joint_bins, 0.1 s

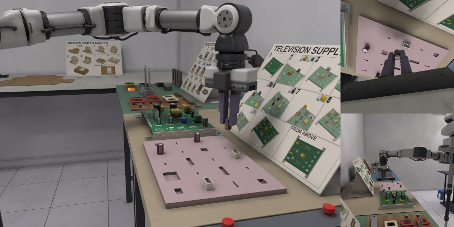R joints -47 97 93 89 83 87 -87, 803 23 96, 1 0 -100, 71 -70 0, 14. Torso joints 612. Base. Camera 659 -623 279, 1 97 -25, 100 -1 0

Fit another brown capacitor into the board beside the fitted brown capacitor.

118 127 127 132 129 129 171 1 128 128 128 128
